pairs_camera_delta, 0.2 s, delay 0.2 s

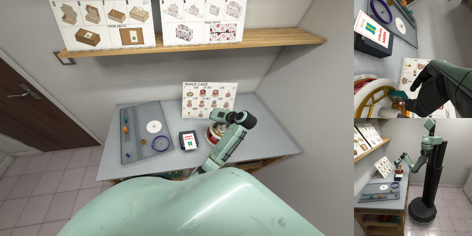R 271 15 790, 32 17 93, -83 -42 37, 11, tips 19 35 148, 21 77 150, 8 53 89, -13 49 80. Base. Head -43 52. Camera 1611, 0 -62 -79

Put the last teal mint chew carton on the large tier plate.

position x=-85 y=-19 z=-1 rotation rx=+0.5 ry=-7.1 rz=-6.9 grip=+1 thumb thumb_x=+0 thumb_y=-1 thumb_z=+0 index index_x=+0 index_y=+1 index_z=+0 middle middle_x=+0 middle_y=+0 middle_z=+0 ring ring_x=+0 ring_y=+0 ring_z=-1 | base forward=+0 left=+0 turn_left=+0.0
